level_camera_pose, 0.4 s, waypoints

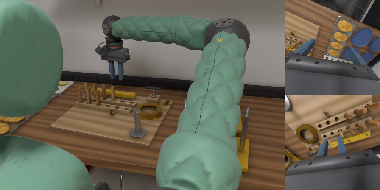R -119 430 1086, 0 100 -1, -89 1 45, 30. L -494 266 937, 0 100 0, -99 0 15, 110. Camera 582, -1 43 90, 100 2 0
R470607521500600499411501545030 L377567484500600500401500515110

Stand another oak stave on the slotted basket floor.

R464614529500600500406500533030
